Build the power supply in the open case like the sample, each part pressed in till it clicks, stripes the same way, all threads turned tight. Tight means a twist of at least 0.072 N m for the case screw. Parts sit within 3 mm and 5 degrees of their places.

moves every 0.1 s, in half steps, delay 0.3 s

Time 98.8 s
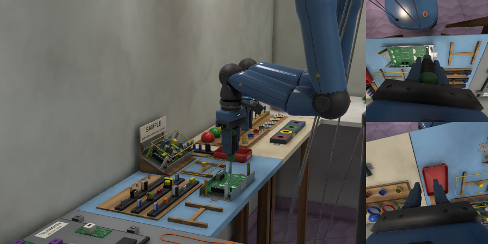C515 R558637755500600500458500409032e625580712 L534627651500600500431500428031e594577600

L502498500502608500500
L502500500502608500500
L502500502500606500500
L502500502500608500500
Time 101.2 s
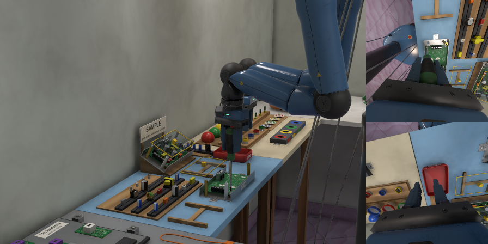C515 R558637755500600500458500409032e625580712 L535626651500600501416500554031e595577599

L500498498500392500500
L500498498500392500500
L500498500500392500500
L500500500500394500500
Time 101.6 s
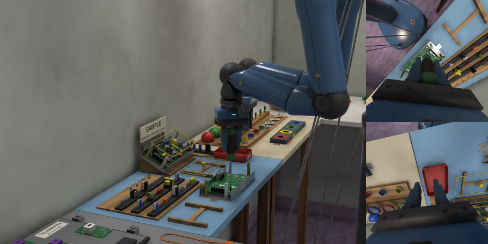C515 R558637755500600500458500409032e625580712 L534627651500600500403500475031e594577600

L502500498500394500500
L502500498500392500500
L500498500500392500500
L500498500500392500500
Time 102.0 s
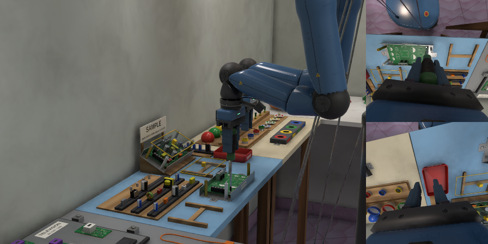C515 R558637755500600500458500409032e625580712 L534626651500600500453500412031e594577600

L502498500500392500500
L502500498500392500500
L502500498500392500500
L502500500500392500500
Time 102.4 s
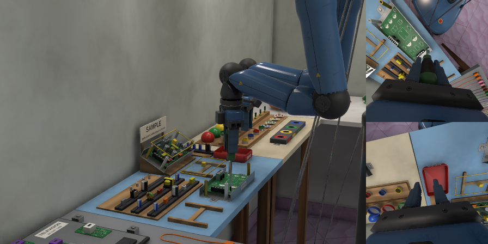C515 R558637755500600500458500409032e625580712 L534626651500600500533500406031e595577600

L500498500500392500500
L500498500500400500500
L500502500500438500500
L500506500
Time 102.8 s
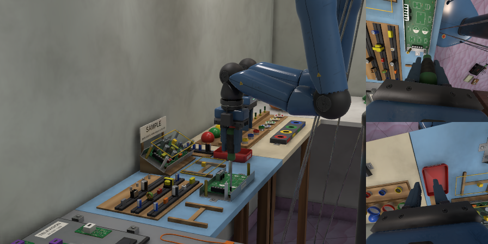C515 R558637755500600500458500409032e625580712 L534627650500600500592500461031e595577599

L500506500
L500504500
hold
hold
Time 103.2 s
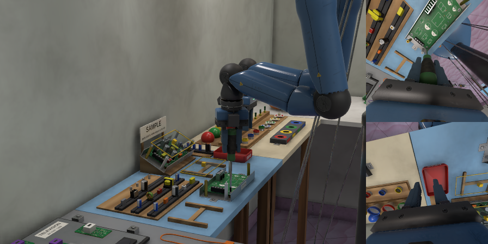C515 R558637755500600500458500409032e625580712 L534627650501600500600499508031e595577599

L500502500
L500502500500506500500
L500502500500544500500
L502502500500588502500
L498502498502606500500
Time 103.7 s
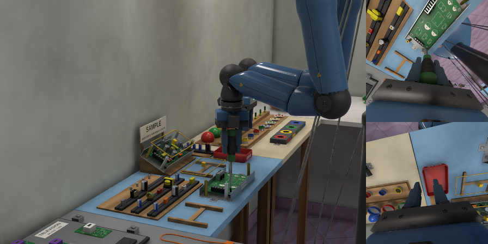C515 R558637755500600500458500409032e625580712 L535628650501600500600499508031e595577599

L498502498502608500500
L498502502500608500500
L498500502500608500500
L500500502500608500500
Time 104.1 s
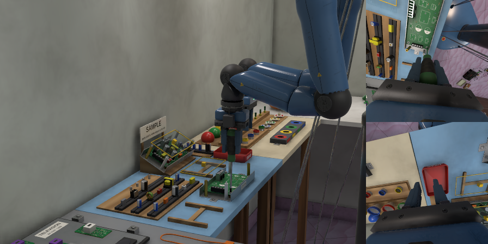C515 R558637755500600500458500409032e625580712 L534628650500600500589500455031e595577599

L502500500502608502500
L500500500502608500500
L500500502500608500500
L500500502500608500500
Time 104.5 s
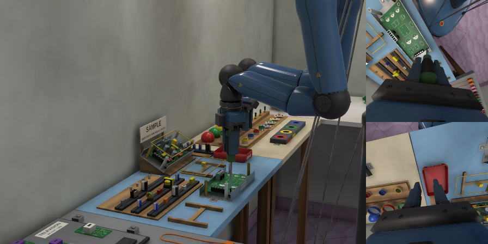C515 R558637755500600500458500409032e625580712 L534628651500600500527500404031e595577600

L500500502500606500500
L500500502500606500500
L502500502500608500500
L502500502500608500500
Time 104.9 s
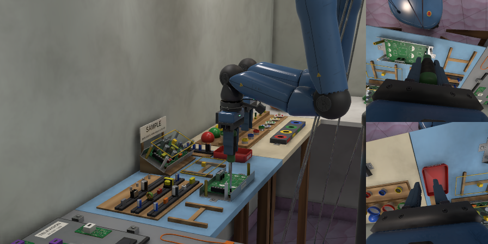C515 R558637755500600500458500409032e625580712 L534628651500600500447500415031e595577599

L502500502500608500500
L498500498502608498500
L500500498502608498500
L502500502500608500500
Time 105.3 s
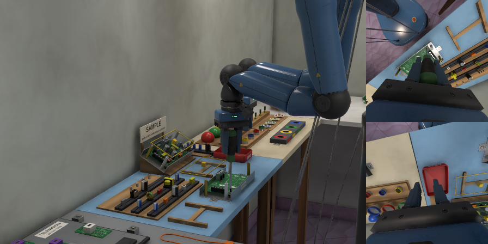C515 R558637755500600500458500409032e625580712 L534628651500600500402500481031e595577599

L504500499500608502500
L502500500500606500500
L502500500500606500500
L502500500500608500500
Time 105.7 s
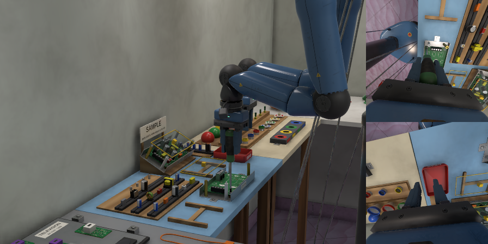C515 R558637755500600500458500409032e625580712 L534628651500600500420500560031e595577599

L502500500500600500500
L500500500500562500500
hold
hold
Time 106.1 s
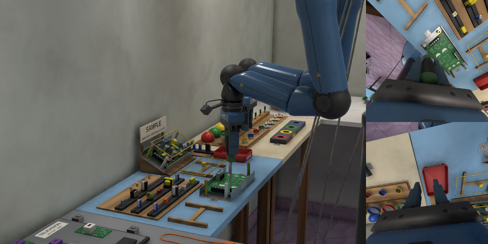C515 R558637755500600500458500409032e625580712 L535628651500600500489500599031e595577599

L500500500500500500500
hold
L500496500
L500494498502492500500
L500494500500454500500
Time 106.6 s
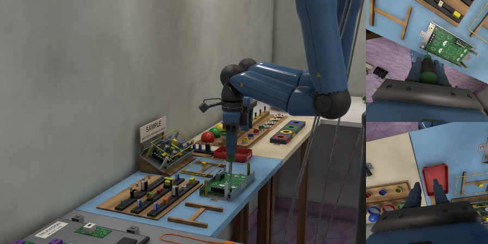C515 R558637755500600500458500409032e625580712 L535628651500600500517500599031e595577599

L500496500500414500500
L498498502500396500500
L500500502500394500500
L500500500500392500500
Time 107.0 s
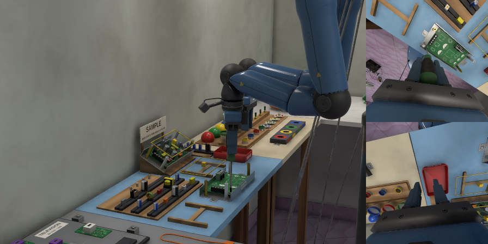C515 R558637755500600500458500409032e625580712 L535627651500600500492500600031e595577599

L500500500500392500500
L500498500500394500500
L498498500500392500500
L496500499500392498500
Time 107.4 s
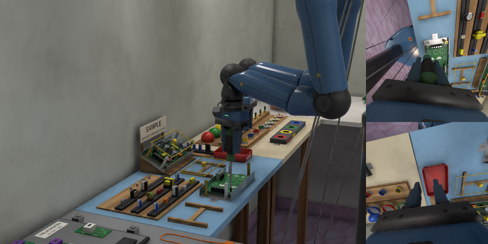C515 R558637755500600500458500409032e625580712 L535627651500600500422500562031e595577599

L498500498500392498500
L500498498500392500500
L500498498500394500500
L502500500500392500500
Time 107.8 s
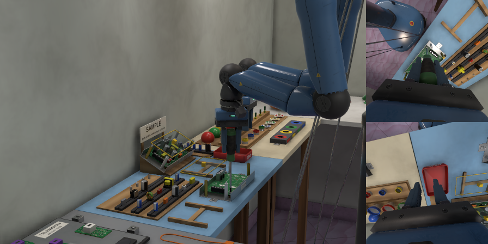C515 R558637755500600500458500409032e625580712 L534627651500600500401500484031e595577600

L502500500500392500500
L502500498500392500500
L500498498500392500500
L500498500500392500500
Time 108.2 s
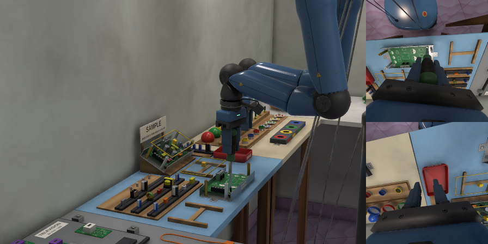C515 R558637755500600500458500409032e625580712 L534627651500600500445500417031e595577599

L502498500500392500500
L502500500500394500500
L502500500500394500500
L500498500500392500500
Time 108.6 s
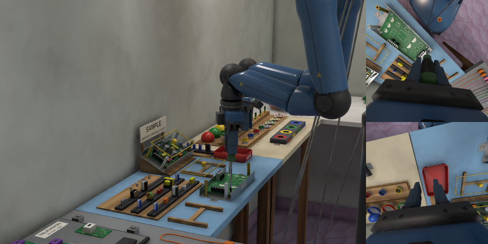C515 R558637755500600500458500409032e625580712 L534627651500600500525500403031e595577599

L500498500500392500500
L500498502500392500500
L502500502500400500500
L502502500500438500500
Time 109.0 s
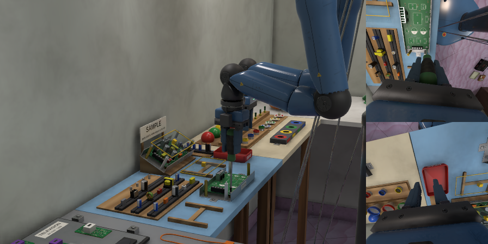C515 R558637755500600500458500409032e625580712 L534627650500600500588500452031e595577599

L500504500500486500500
L500504500500542500500
L500502498502588500500
L500500498502606500500
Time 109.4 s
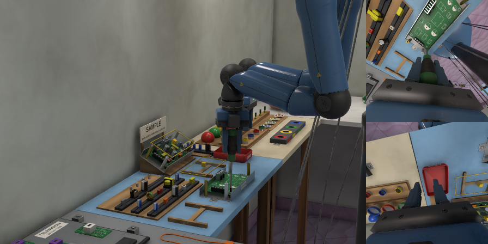C515 R558637755500600500458500409032e625580712 L535628651500600500600500508031e595577599

L498498500500606500500
L498498500500608500500
L500498502500608500500
L500500502500606500500
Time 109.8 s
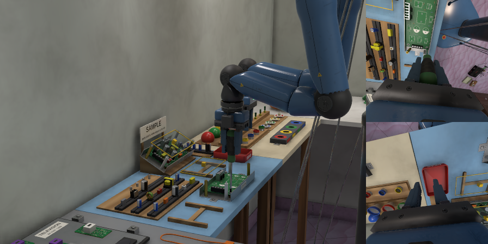C515 R558637755500600500458500409032e625580712 L534628650500600500584500446031e596577599

L500500502500608500500
L500500500502608500500
L500500500502608500500
L500498502500608500500
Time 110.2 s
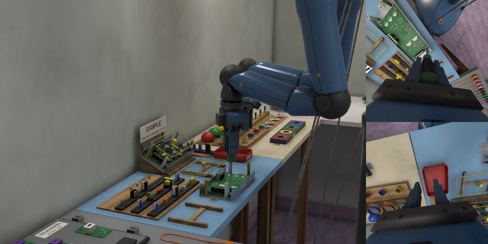C515 R558637755500600500458500409032e625580712 L534628651500600500518500402031e595577599

L500498502500608500500
L500500502500608500500
L502500502500606500500
L502500502500606500500
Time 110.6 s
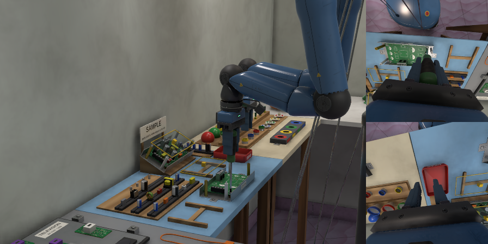C515 R558637755500600500458500409032e625580712 L534628651500600500439500421031e595577599

L502498498502608500500
L498498500502608498500
L502500500500608500500
L500500502500608500500
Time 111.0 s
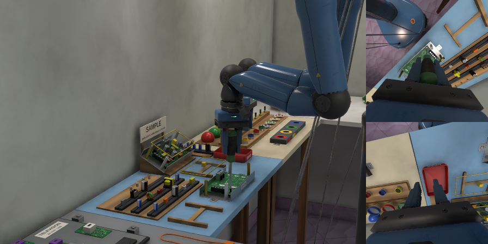C515 R558637755500600500458500409032e625580712 L534628651500600500400500491031e595577599

L502498500500608500500
L502498500500608500500
L504500499500608502500
L502500500500608500500
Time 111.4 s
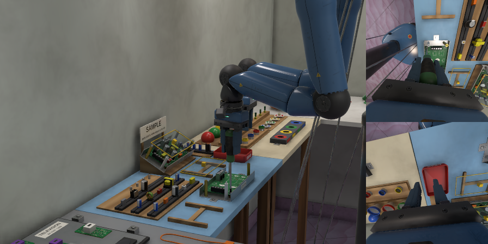C515 R558637755500600500458500409032e625580712 L534628651501600500426500567031e595577599

L502500500500600500500
L502500500500560500500
L500500498502520500500
hold
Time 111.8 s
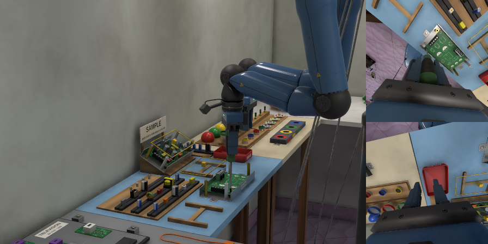C515 R558637755500600500458500409032e625580712 L535628651500600500499500600031e595577599

hold
L500498500
L500496500500492500500
L500496500500454500500
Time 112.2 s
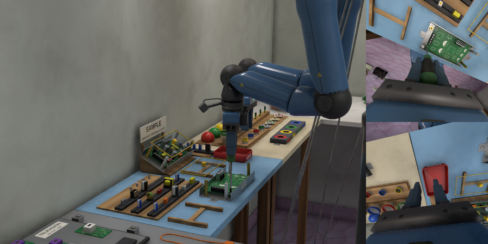C515 R558637755500600500458500409032e625580712 L535628651500600501517499599031e595577599

L500496502500414500500
L498498500500396498500
L498498500500394498500
L501500504498392500500
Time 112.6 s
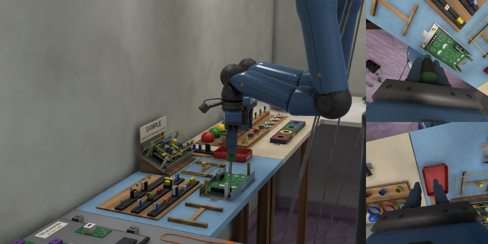C515 R558637755500600500458500409032e625580712 L535627651500600501492499600031e595577599

L498500502498392500500
L498498500500394500500
L500498500500392500500
L500500498500392500500
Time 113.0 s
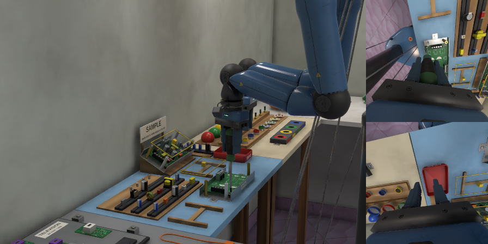C515 R558637755500600500458500409032e625580712 L535627651500600500422500562031e595577599

L500500498500392500500
L502500500500392500500
L500498500500394500500
L500498498500392500500
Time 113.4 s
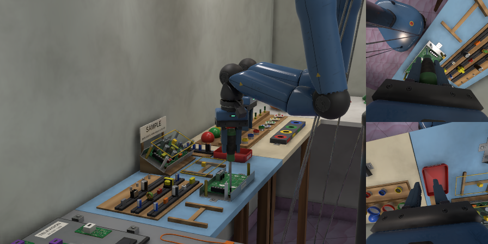C515 R558637755500600500458500409032e625580712 L534627651500600500401500484031e595577599

L500500498500392500500
L500500498500392500500
L500498500500392500500
L502498500500392500500
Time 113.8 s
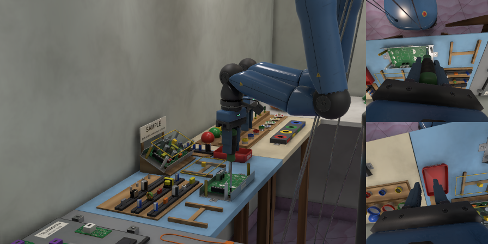C515 R558637755500600500458500409032e625580712 L534627651500600500445500416031e595577599

L502500500500394500500
L500500500500394500500
L500498500500392500500
L502498500500392500500
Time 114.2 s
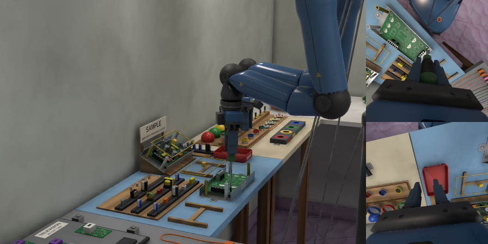C515 R558637755500600500458500409032e625580712 L534627651500600500525500403031e595577599

L502500500500392500500
L500500500500392500500
L500500500500400500500
L500502500500438500500
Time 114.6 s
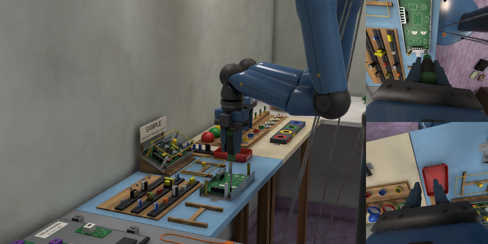C515 R558637755500600500458500409032e625580712 L535627651500600500588500452031e595577599

L502506500500486500500
L500506500500544500500
L500502498502588500500
L498502498502606500500
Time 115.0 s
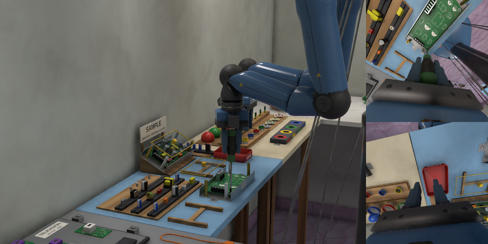C515 R558637755500600500458500409032e625580712 L534628651501600500600499508031e595577599

L498502500500608500500
L498502500500608500500
L498502498502608500500
L502502498502608502500
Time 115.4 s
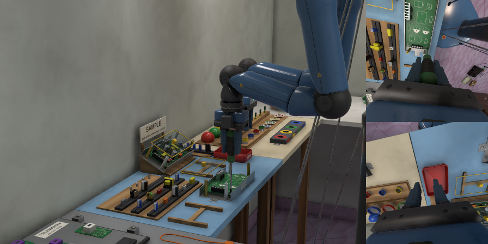C515 R558637755500600500458500409032e625580712 L534628650501600500585500447031e595577599

L502502502500610502500
L498502502500610500500
L496502503500608498500
L500502502500608500500
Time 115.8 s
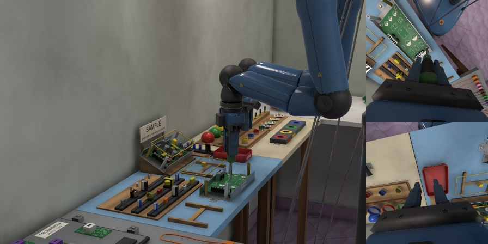C515 R558637755500600500458500409032e625580712 L534628650500600501518501402031e596577599

L502502502500610502500
L500502500502610500500
L500502500502608500500
L500502502500608500500
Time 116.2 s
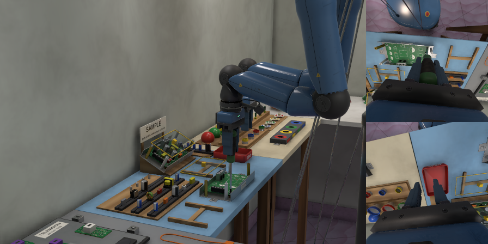C515 R558637755500600500458500409032e625580712 L534628651500600500440500420031e595577600

L500502502500610500500
L502502502500610500500
L500502500502608500500
L502502498502608500500
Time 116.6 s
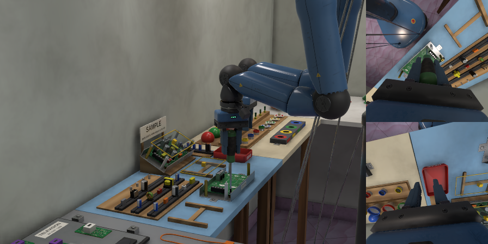C515 R558637755500600500458500409032e625580712 L534628651500600500400500491031e595577600

L504502501500608502500
L504502499500608502500
L502502500500610500500
L500502500500610498500
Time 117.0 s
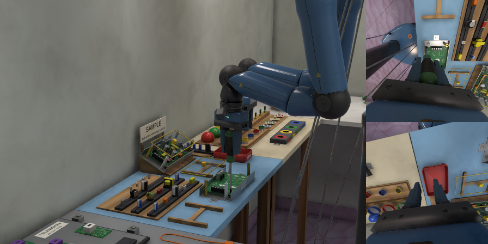C515 R558637755500600500458500409032e625580712 L534628651500600500426500567030e595577600

L498500500500602498500
L500500498502562500500
L500500498502520500500
hold
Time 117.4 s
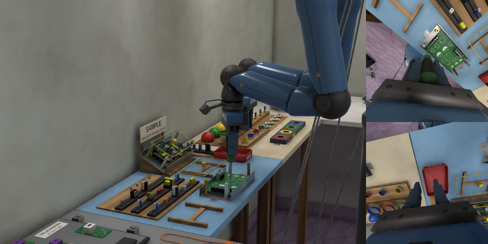C515 R558637755500600500458500409032e625580712 L535628651500600500499500600031e595577599

hold
L500498500
L500494500500492500500
L500494500500454500500
L500496500500414500500
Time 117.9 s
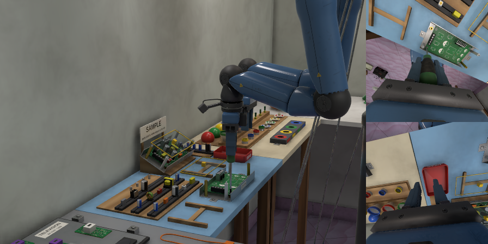C515 R558637755500600500458500409032e625580712 L535628651501600500517499599030e595577599

L500498502498396500500
L500500502498394500500
L500500500500394500500
L500498500500392500500
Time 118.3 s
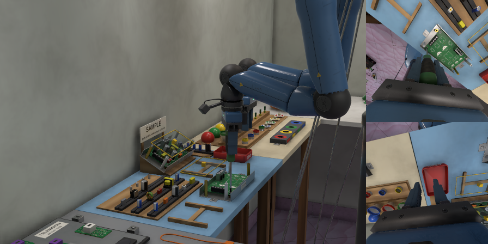C515 R558637755500600500458500409032e625580712 L535628651501600501482499598030e595577599

L498498500500392500500
L498500500500392500500
L500500500500392500500
L500498500500392500500
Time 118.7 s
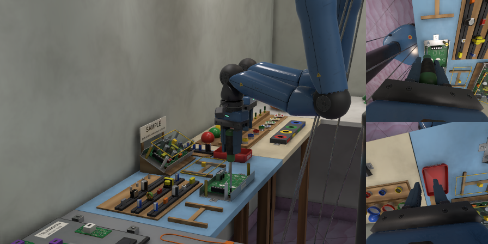C515 R558637755500600500458500409032e625580712 L535628651500600500416500554030e595577599

L500498498500392500500
L498500498500392498500
L498500498500394498500
L502498498500392500500
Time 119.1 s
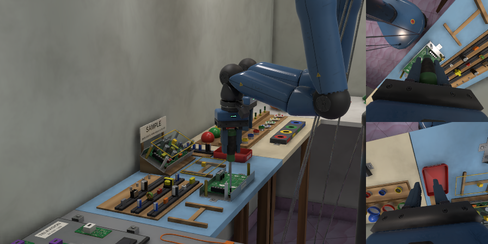C515 R558637755500600500458500409032e625580712 L534627651500600500403500474030e595577599

L502498498500392500500
L502500500500392500500
L502500500500392500500
L502500498500392500500
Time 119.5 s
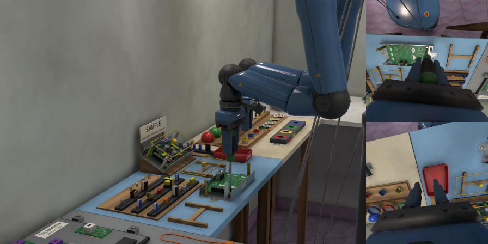C515 R558637755500600500458500409032e625580712 L534627651500600500454500411030e595577600

L500498500500394500500
L502498500500394500500
L502498500500392500500
L502500500500392500500
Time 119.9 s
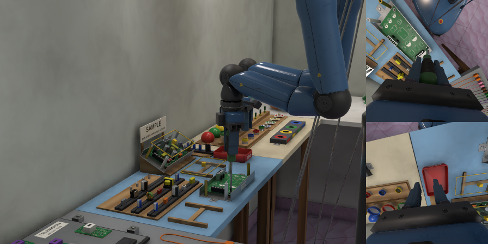C515 R558637755500600500458500409032e625580712 L534628650500600500535500406030e595577599

L500500502500392500500
L502500502500400500500
L500502500500438500500
L500506500500486500500
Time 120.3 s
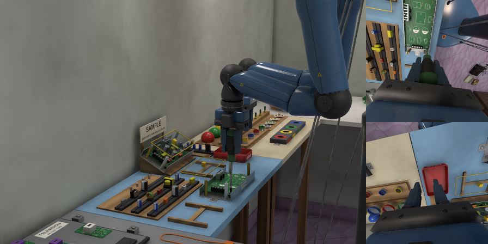C515 R558637755500600500458500409032e625580712 L535628650500600500592500462030e596577599

L500506500500544500500
L500504500500588500500
L500502500500604500500
L500502500500608500500
